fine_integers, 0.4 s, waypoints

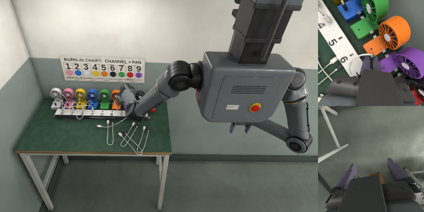R 219 -235 126, 0 0 -100, 0 -100 0, 94. L 540 560 86, 36 35 -86, 72 -70 2, 11. Base. Camera -762 420 1133, 77 -9 -63, -7 -100 7
21893,-23474,12637,-31409,5,-17,9400,54002,55953,8553,-26390,-11205,-7244,1081,0,0,0

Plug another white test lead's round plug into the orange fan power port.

21885,-23460,12644,-31410,4,-17,9400,55738,57637,6453,-27348,-8562,-8141,0,0,-3,0
